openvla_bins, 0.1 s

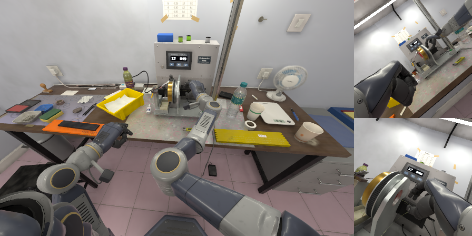R 55 -158 673, -35 -9 93, -7 -99 -12, 20, tips 15 29 124, 24 64 126, 7 65 125, -10 40 66, -21 39 60. L -198 66 493, 24 12 96, -26 96 -5, 0, tips 21 -44 80, 18 -48 125, 6 -44 75, -10 -40 66, -22 -39 60. Base. Head 6 43. Camera 1271, 0 -73 -68

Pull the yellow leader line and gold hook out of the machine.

128 128 129 128 128 128 54 128 128 128 128 128 128 128 128 128 128 128 128 128 128 128 128 128 128 128 128 128 0 128 128 128 128 128 128 128 128 128 128 128 128 128 128 128 128 128 128 128 128
